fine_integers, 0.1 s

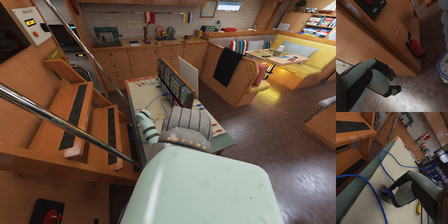R 296 -541 844, -4 -2 -100, 40 -92 0, 4, tips 13 27 104, 13 51 104, 5 37 56. L 133 341 609, 0 -1 -100, -98 17 0, 22, tips 12 -22 104, 18 -57 105, 4 -57 105. Base. Head -75 44. Camera 27 -78 1486, 16 -69 -71, -97 -26 3
29597,-54113,84438,30645,6389,-732,379,1304,2739,10383,1348,5068,10431,549,3688,5559,13335,34113,60929,20178,-24039,90,2242,1231,-2182,10422,1770,-5680,10505,351,-5689,10548,0,0,0,-13100,7763

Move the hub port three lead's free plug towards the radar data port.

29608,-54235,85481,30566,6650,-863,0,1411,4108,9920,1531,3876,10003,548,3691,5402,13352,34099,60937,20177,-24038,70,2285,1239,-2171,10423,1768,-5756,10529,353,-5690,10552,28,1,0,-13095,7763
